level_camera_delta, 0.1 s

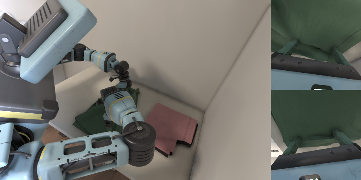R -31 644 505, 15 99 -5, 28 1 96, 108. L 23 645 768, 24 97 -8, 31 1 95, 110. Base. Camera 1509, 8 61 79, 99 -13 0

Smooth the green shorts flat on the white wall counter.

R509500494500500500500 L510501494500500500500 B500500500
